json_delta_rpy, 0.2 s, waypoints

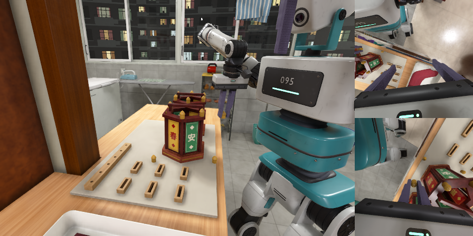R 244 -186 202, -1 -16 -99, 99 -14 1, 20. L 330 201 455, 0 0 -100, 0 100 0, 128. Base. Camera 645 440 442, -28 -90 -34, -95 30 1

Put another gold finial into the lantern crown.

{"right": {"position": {"x": 22.9, "y": -33.5, "z": 30.0}, "rotation": {"roll": -0.6, "pitch": 0.4, "yaw": 4.5}, "grip": 0.00}, "left": {"position": {"x": 0.1, "y": -0.3, "z": 0.1}, "rotation": {"roll": 0.1, "pitch": 0.0, "yaw": 0.0}}, "base": {"forward": 0.1, "left": -0.1, "turn_left": 0.0}}
